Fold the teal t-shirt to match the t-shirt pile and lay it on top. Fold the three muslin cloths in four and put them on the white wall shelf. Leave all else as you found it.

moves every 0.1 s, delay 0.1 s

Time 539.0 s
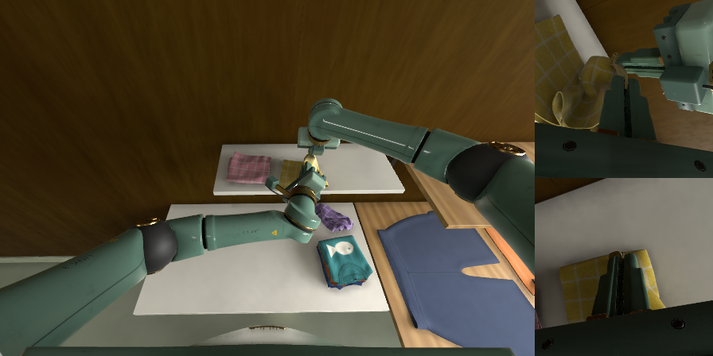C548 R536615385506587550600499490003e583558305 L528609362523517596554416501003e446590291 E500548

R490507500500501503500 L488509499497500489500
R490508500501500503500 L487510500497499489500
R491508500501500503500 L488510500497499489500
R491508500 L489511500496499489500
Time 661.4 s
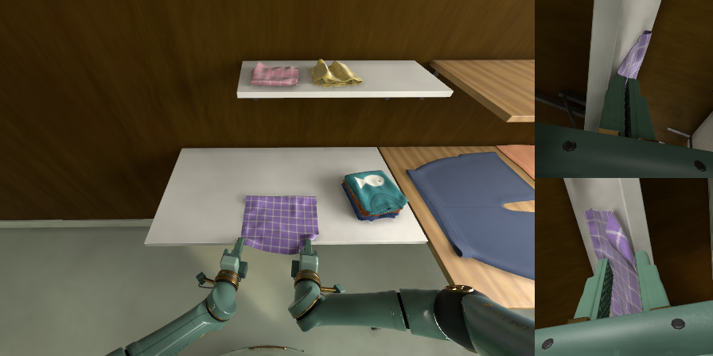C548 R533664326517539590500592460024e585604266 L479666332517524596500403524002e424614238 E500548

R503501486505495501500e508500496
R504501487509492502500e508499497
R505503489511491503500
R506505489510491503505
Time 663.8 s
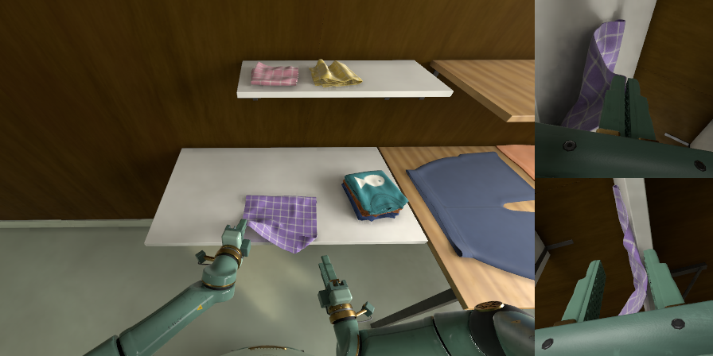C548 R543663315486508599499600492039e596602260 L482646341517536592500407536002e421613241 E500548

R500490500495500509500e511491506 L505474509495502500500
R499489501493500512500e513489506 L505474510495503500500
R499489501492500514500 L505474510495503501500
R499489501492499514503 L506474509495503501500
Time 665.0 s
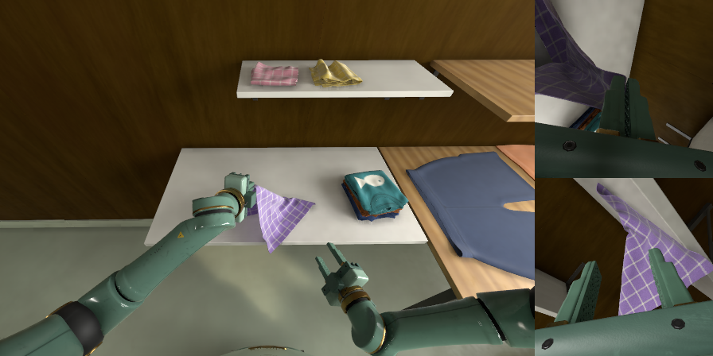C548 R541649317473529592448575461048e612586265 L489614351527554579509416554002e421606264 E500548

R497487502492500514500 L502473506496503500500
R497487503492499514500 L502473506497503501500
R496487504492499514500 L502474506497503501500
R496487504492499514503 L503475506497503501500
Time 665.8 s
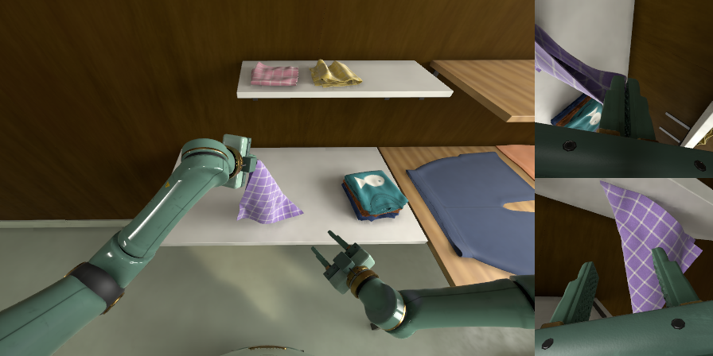C548 R538639320458536583425538446054e619576266 L491593356531562572517422560002e426598279 E500548

R494486506491499514500 L501475504497503501500
R493485506491499514500 L501474504498503501500
R493485506492499514500 L502474504498503501500
R493485506492500514503 L501476503498502501500
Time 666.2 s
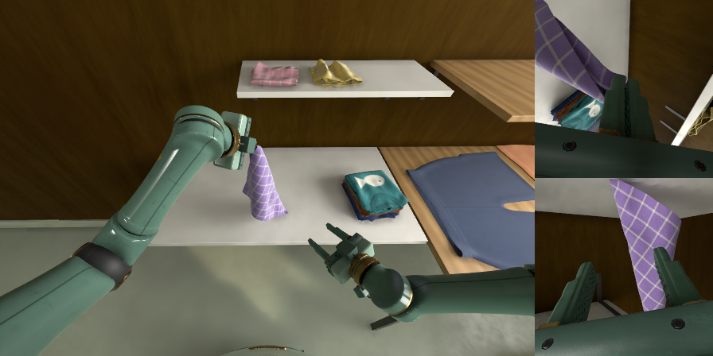C548 R535633323450537578420515442057e622572267 L491582358533564569521424561002e428593286 E500548

R494487506494500511500 L500480502498502501500
R496491504495499508500 L500485501498502501500
R498495502 L500491501
hold
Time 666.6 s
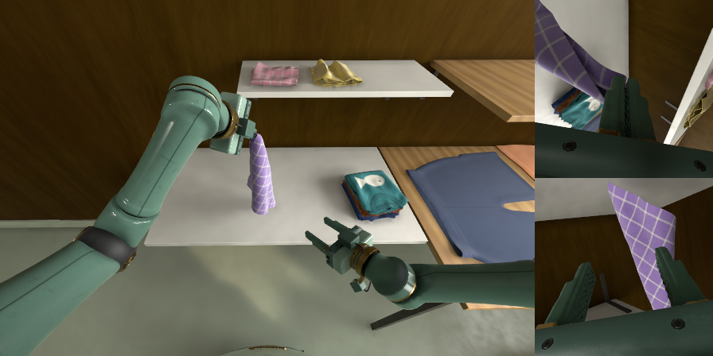C548 R534629325445536575419500441060e623570267 L491576358534567566523426563002e430588290 E500548

hold
hold
hold
hold
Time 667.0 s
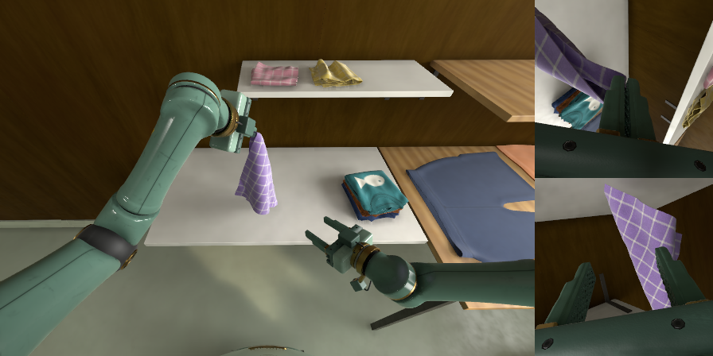C548 R533629325445536575419500441060e623570267 L491576358534567566523426563002e430588290 E500548

L499501499
hold
hold
hold
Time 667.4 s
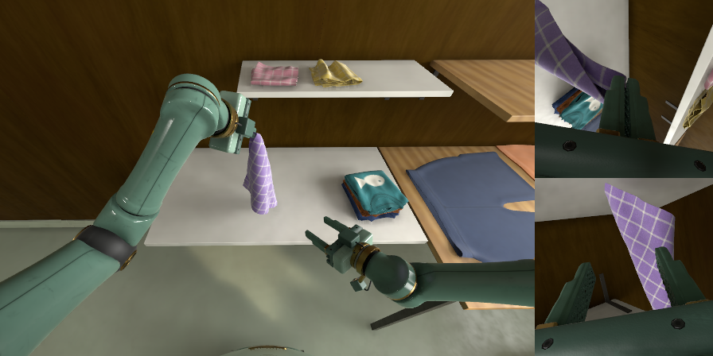C548 R533629325445536575419500441060e623570267 L491576358534567566523426563002e430589290 E500548

hold
hold
hold
hold
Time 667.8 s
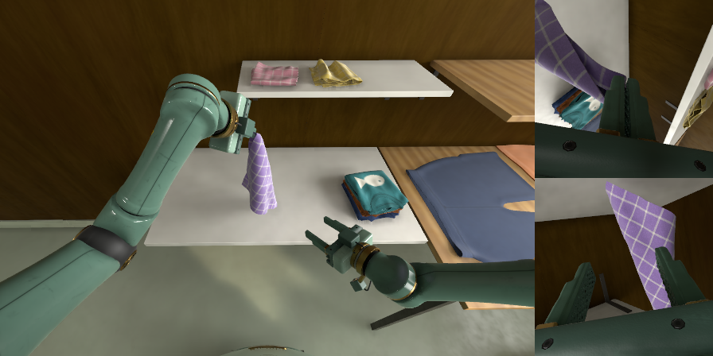C548 R533629325445536575419500441060e623570267 L491576358534567566523426563002e430589290 E500548

hold
hold
hold
hold
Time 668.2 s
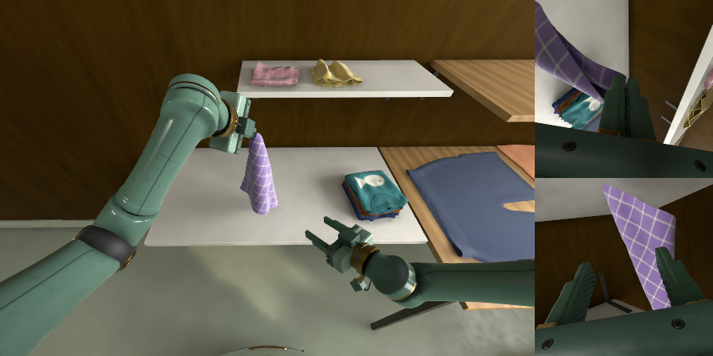C548 R533629325445536575419500441060e623570267 L491576358534567566523426563002e430589290 E500548

hold
hold
hold
hold
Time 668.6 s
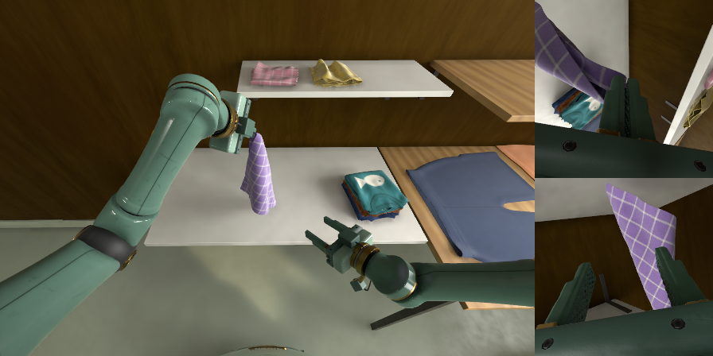C548 R533629325445536575419500441060e623570267 L491576358534567566523426563002e430589290 E500548

hold
hold
hold
hold
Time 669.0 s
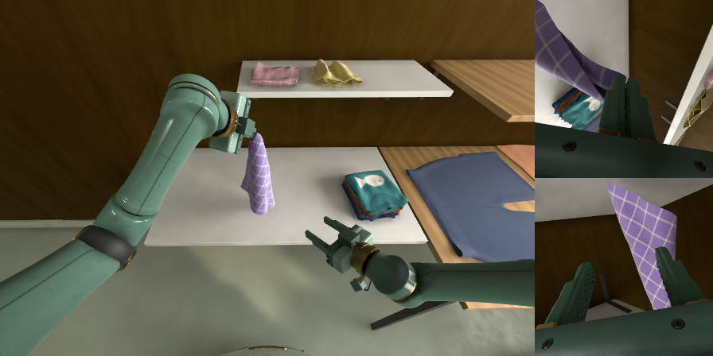C548 R533629325445536575419500441060e623570267 L491576358534567566523426563002e430589290 E500548

hold
hold
hold
hold
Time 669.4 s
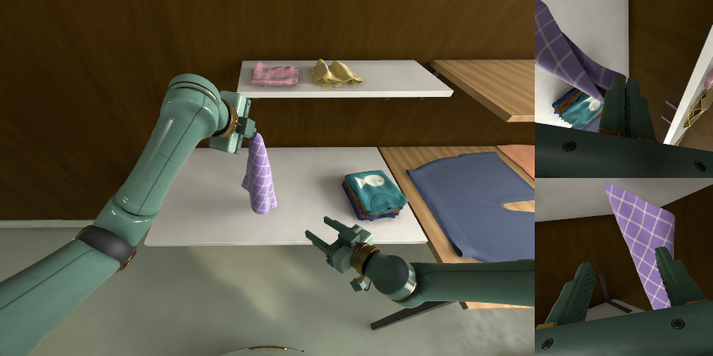C548 R533629325445536575419500441060e623570267 L491576358534567566523426563002e430589290 E500548

hold
hold
hold
hold
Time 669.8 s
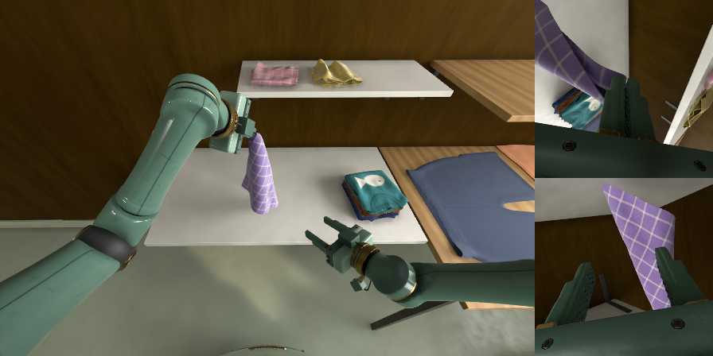C548 R533629325445536575419500441060e623570267 L491576358534567566523426563002e430589290 E500548

hold
hold
hold
hold
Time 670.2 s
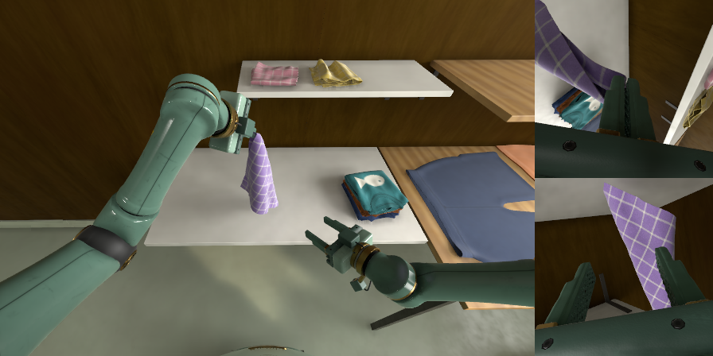C548 R533629325445536575419500441060e623570267 L491576358534567566523426563002e430589290 E500548

hold
hold
hold
hold
L500499500e489492504
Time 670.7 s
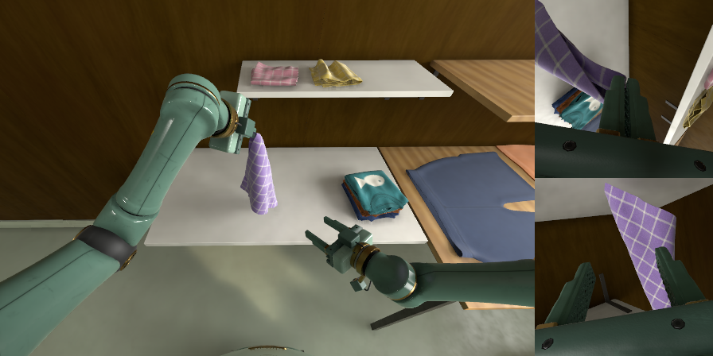C548 R533629325445536575419500441060e623570267 L491576358534567566523426563002e430589290 E500548

Le473479511
Le463468514
L498499500500500500500e463463514
Le467460512
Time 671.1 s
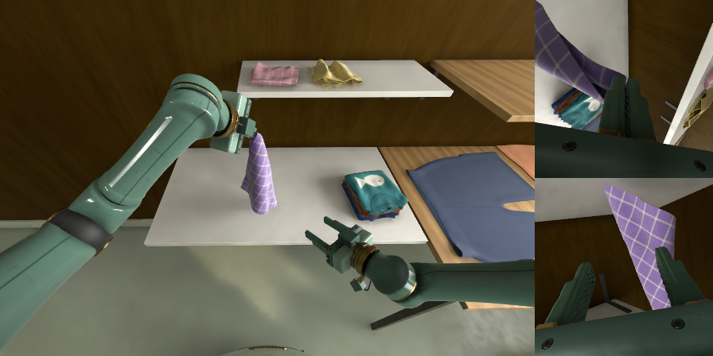C548 R534629325445536575419500441060e623570267 L491576358534567567523426563002e417577295 E500548

Le471458511
L499499500e475456509
L499499500500500499500e480456508
Le484456506
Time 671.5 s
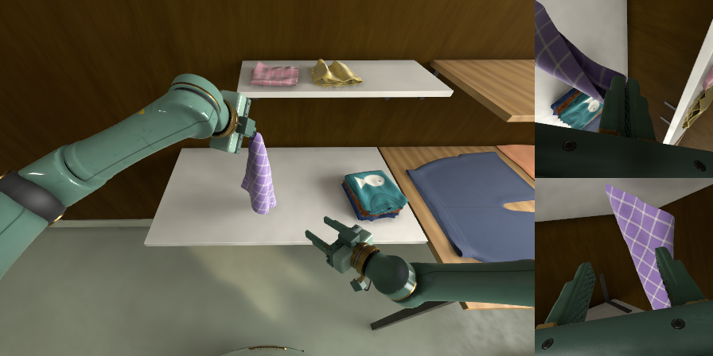C548 R533629325445536575419500441060e623570267 L491576358534566567523425563002e407560299 E500548

Le488456505
L500498500e492455504
Le494455502
R499500500500501500500 L499498500500499500500e498463501
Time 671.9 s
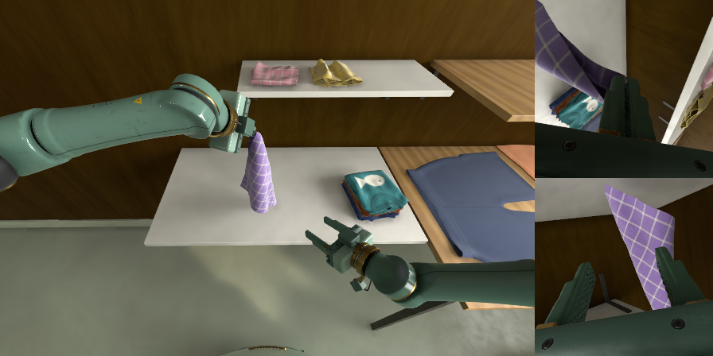C548 R533629325445536575419500441060e623570267 L491576358534566567523425563002e403542300 E500548

R498500499 L499498499500496500500e503479502
R495501499500502500500 L499499499500493500500
R493501499500503500500 L499499499500489500500
R492501499500504500500 L499499499500487500500
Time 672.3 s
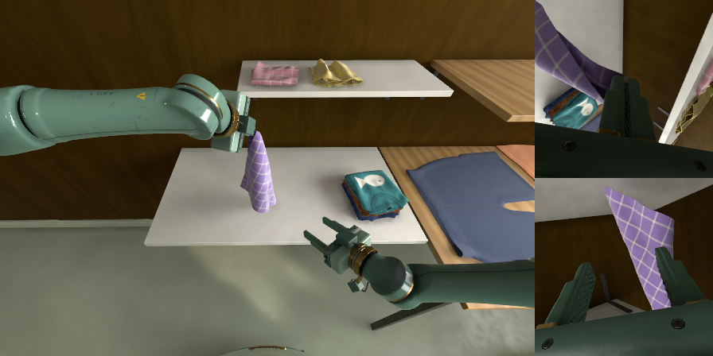C548 R532629324447536577418500443060e621572267 L491576358527566570516425564002e406536302 E500548

R492501498500504500500 L499499499500486501500
R491501498500504500500e491508506 L499499499500485501500
R491501499499504500500 L499499499500485500500
R491501499499505500500 L498499499500485500500
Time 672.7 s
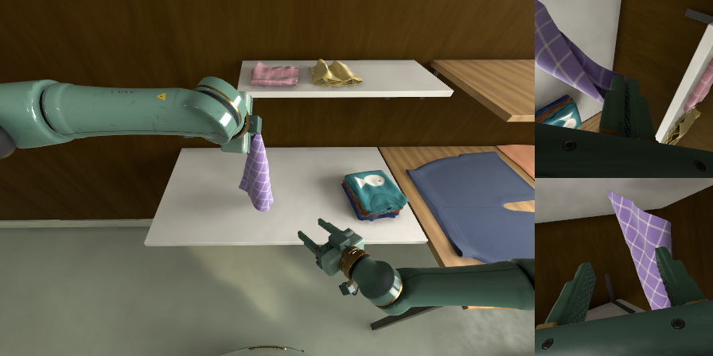C548 R528630324452537580415500448060e618575270 L490576358512566574503425567002e412534304 E500548

R491502499500505500500 L498499499500486500500
R491502499500504500500 L499498499500486500500
R491501499500504500500 L499499499500486500500
R492501499500504500500 L499499499500485500500
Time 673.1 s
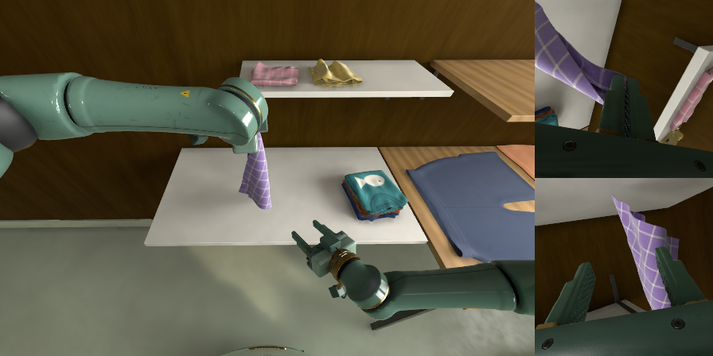C548 R524631324457537582411500454060e614580271 L490576358497567575489426566002e420532307 E500548

R492502498500504500500 L498499499500485500500
R491501499500504500500 L498498499500486500500
R491501499500504500500 L498498499500486501500
R491501499500504500500 L499499499500486500500
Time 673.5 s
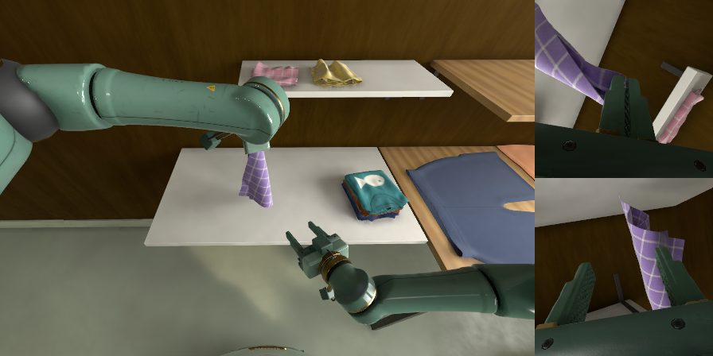C548 R521631323461537585409500459060e609584271 L489575358482567572476426562002e428529308 E500548

R492502499500504500500 L499499498500485500500
R491501499500504500500e488509503 L499499499500485500500
R491501498500504500500 L499498499500486500500
R491501499500504500500 L498499499500486500500
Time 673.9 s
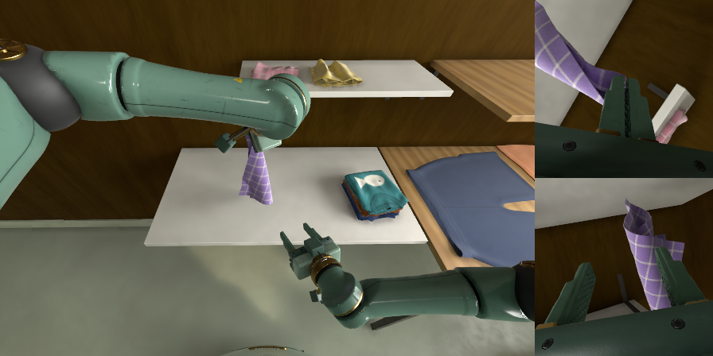C548 R517632323466537587407500464060e605589272 L488576358467567567463426556002e436526309 E500548

R491502499500504500500 L498498499500486500500
R492502499500504500500 L499499499500486500500
R491501498500504500500 L499499499500486500500
R491501498499504500500 L499499499500485500500
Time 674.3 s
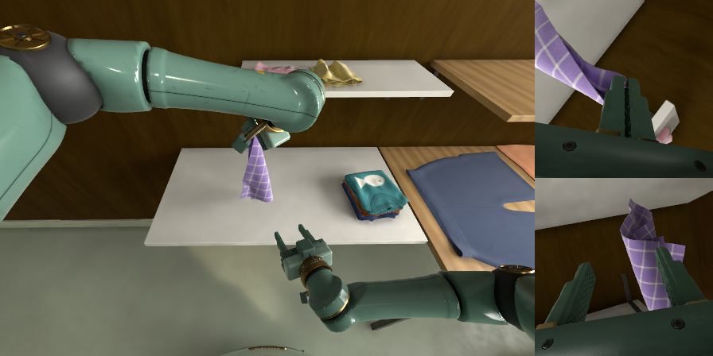C548 R514633323471537588405499469060e599593271 L488575358454567559453426548002e444523308 E500548

R491501499499504500500 L499499498500485500500
R492502499500504500500 L498499499500486500500
R492502499500505499500 L498498499500486500500
R491501499500504499500 L498498499500486500500
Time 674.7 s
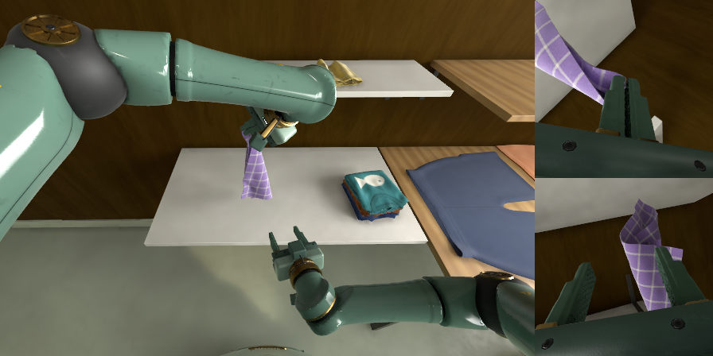C548 R510634322477538590403500476060e594597270 L487575357443567548444426537002e452521307 E500548

R490501499500504500500e485507500 L499499499501486500500
R491501499500504500500 L499499499501486500500
R491502498500504500500 L499499499500486500500
R492501498500504500500 L499498499500487500500
